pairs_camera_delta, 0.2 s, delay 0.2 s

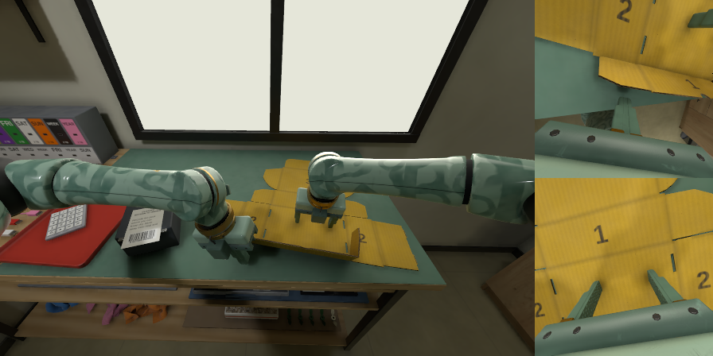R 130 120 562, 5 61 79, 98 12 -15, 80. L -54 178 448, 28 74 61, 94 -8 -34, 0. Base. Head 14 38. Camera 457, 0 -79 -62

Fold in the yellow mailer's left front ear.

R: position x=+0 y=+8 z=+5 rotation rx=-0.4 ry=-0.1 rz=+0.1 | L: position x=+0 y=+2 z=+3 | base forward=+0 left=+0 turn_left=+0.0
